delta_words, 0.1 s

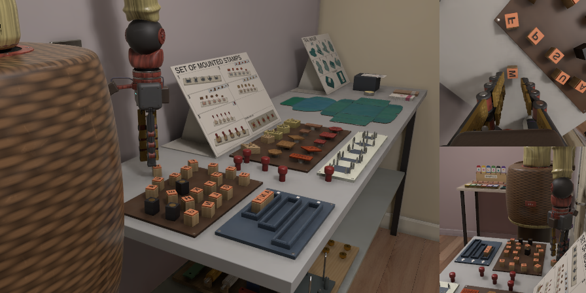R -163 346 961, 0 100 0, 29 0 -96, 29. Camera 395, 0 32 95, 100 -1 0

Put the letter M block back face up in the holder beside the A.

R right 0 tipaway 0
